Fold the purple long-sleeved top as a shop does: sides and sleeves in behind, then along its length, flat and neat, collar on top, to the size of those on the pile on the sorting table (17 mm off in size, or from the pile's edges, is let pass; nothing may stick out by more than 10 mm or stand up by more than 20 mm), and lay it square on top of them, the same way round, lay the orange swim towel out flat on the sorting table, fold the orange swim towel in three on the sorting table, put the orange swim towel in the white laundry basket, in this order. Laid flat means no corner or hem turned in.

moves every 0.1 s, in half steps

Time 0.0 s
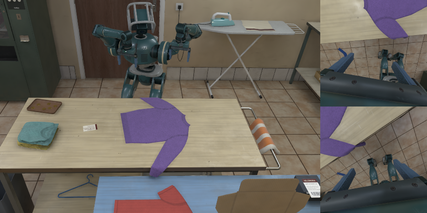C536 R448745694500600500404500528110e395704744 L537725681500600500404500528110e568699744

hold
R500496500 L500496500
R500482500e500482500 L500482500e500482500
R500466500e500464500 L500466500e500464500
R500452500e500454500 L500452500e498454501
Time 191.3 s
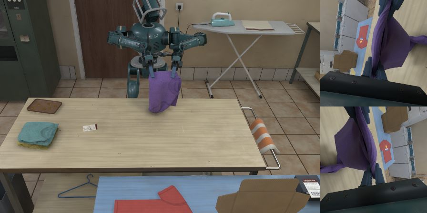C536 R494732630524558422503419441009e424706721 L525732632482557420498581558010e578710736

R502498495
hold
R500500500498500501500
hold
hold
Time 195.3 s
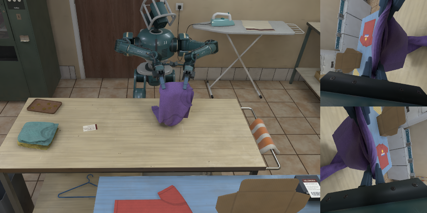C536 R511732598524556421502418443009e441706690 L542732599482556419498582558010e594710705

hold
hold
hold
hold
hold
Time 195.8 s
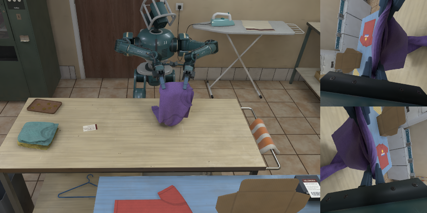C536 R511732598524556421502418443009e441706690 L542732599482556419498582558010e594710705

hold
hold
hold
hold
hold
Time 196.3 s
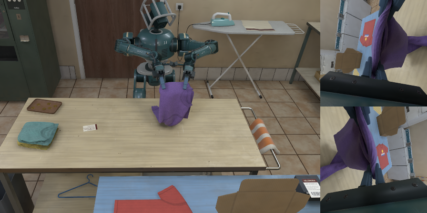C536 R511732598524556421502418443009e441706690 L542732599482556419498582558010e594710705

hold
hold
hold
hold
R496496515503500501500 L496496515502500499500
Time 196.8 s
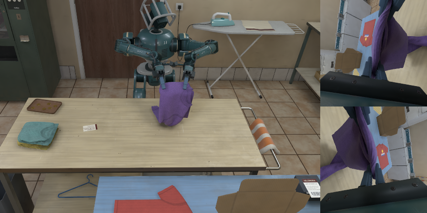C536 R511732598524556421502418443009e441706690 L542732599482556419498582558010e594710705

R491492533506500499500 L491492535506500499500
R483484556509500500500 L485486555511500500500
R480482568512500501500 L480484568513500501500
R479484575513500501500 L481484574513500501500
R479486575515500500500e459470521 L480484577516500502500e513474525
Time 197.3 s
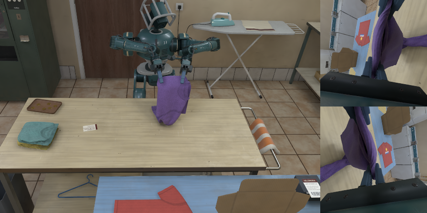C536 R507729610523562425503423437009e431701693 L538729611482562424498577563010e598706709

R478486578516500502500e462470522 L480484577516500502500e511472524
R478486578516500502500e463474521 L480488577515500500500e510476522
R478490578516500502500e463478521 L480490577515500500500e509480520
R478494578516500502500e465482520 L480492577517500499500e506482519
R478496578516500502500e467484519 L478496578518500501500e506482517
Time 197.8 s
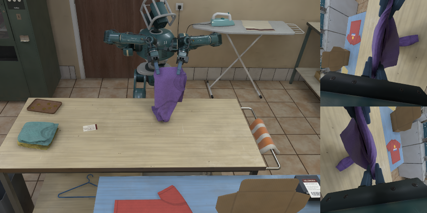C536 R502725633523572435503432426009e421695699 L533725634482572433497567574010e601700715

R478498578518500501500e467486519 L479498580516500502500
R478500578518500501500e469490518 L479500580518500501500
R479502580521500502500e471492519 L479502580520500500500
R477504581521500502500e473492519 L479504580520500500500
R477504581521500502500e472492517 L479504580521500502500
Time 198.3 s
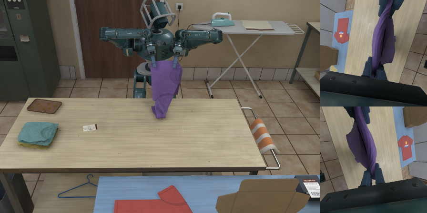C536 R497725651523581446503444418009e413692704 L528725653481581444497556582010e602696719

R477504581521500502500e474494516 L479502580521500502500
R479504580521500502500e477496517 L479504580522500499500
R476504579521500502500e477496517 L479504580522500499500
R476504579521500502500e477496517 L479504580521500502500
R477504581521500502497e479496516 L479504580521500502500
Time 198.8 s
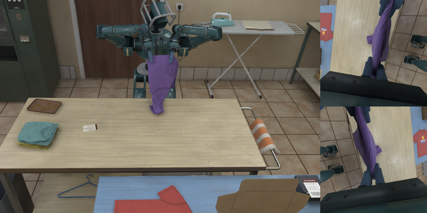C536 R491726674523590462504460408009e406690709 L522726676481590461496539592010e601692722

R479504580521500502500e479498516 L481504579520500500500
R479504580521500502500e479498516 L479504580520500500500
R478506578521500502500e481500515 L480506577521500502500
R482506563518500501500 L482504563518500501500
R487504545513502501500 L488502547513500501500
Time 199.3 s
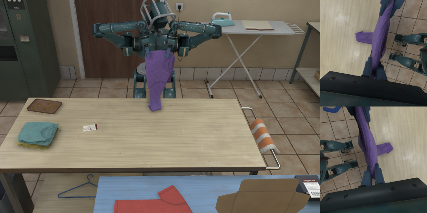C536 R486727694522595477504476403009e401690713 L517727696480595476496524597010e600689723

R493502523 L494502525
R497500508503500501500
hold
hold
R500500500
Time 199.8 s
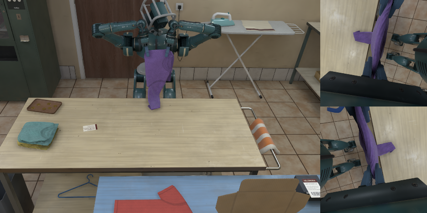C536 R485727697522596480504479402009e400690714 L516727699480596478496521598010e599689723

hold
hold
hold
hold
hold
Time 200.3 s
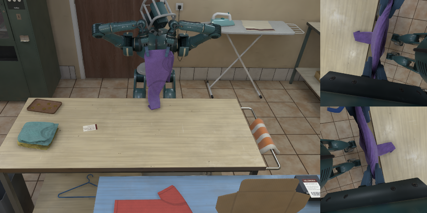C536 R485727698522596480504479402009e400690714 L516727699480596478496521598010e599689723

hold
hold
hold
hold
hold
